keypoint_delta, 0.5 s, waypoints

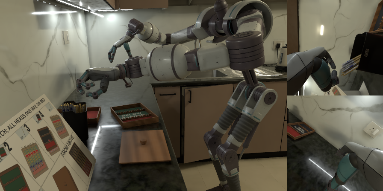R -164 218 1690, 0 100 0, -98 0 -18, 119, tips 21 -14 152, 30 130 154, 6 130 155. L -247 253 922, -46 55 -70, 86 46 -20, 0, tips 24 -45 133, 27 -72 136, 9 -54 92. Base. Camera 1284, -1 28 96, 100 4 0

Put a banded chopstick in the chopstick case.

R500500500500500500500500500 L545530496448469513454463519t500500500i500500500m500499500 B500500500
